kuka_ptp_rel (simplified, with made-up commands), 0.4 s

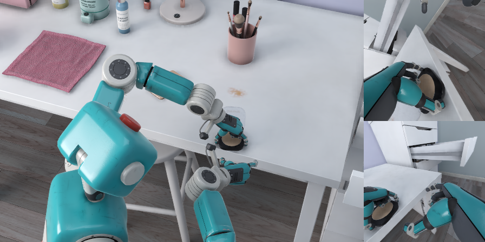R joints 104 12 -87 104 -153 64 -35, 429 132 56, 25 83 -50, 96 -29 0, 47, tips 10 -8 79, 10 69 80, 4 28 49, -7 27 43, -14 26 39. L joints -23 124 29 102 100 -37 17, 439 230 10, 2 5 -100, -95 30 0, 43, tips 10 5 80, 10 -66 80, 4 -29 46, -6 -26 41, -14 -26 36. Torso joints 97. Camera 144 -681 1072, 13 68 -72, 98 -19 -1

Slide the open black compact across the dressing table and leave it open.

L: PTP_REL {A1 -0.63, A2 -3.33, A3 1.63, A4 -1.51, A5 3.47, A6 -1.62, A7 -9.25}
L: GRIP(27.8)
L: SET_middle({middle_x 0.0, middle_y 0.0, middle_z -1.2})
L: SET_ring({ring_x 0.1, ring_y 0.1, ring_z -1.2})
L: SET_little({little_x -0.3, little_y 0.0, little_z -1.5})
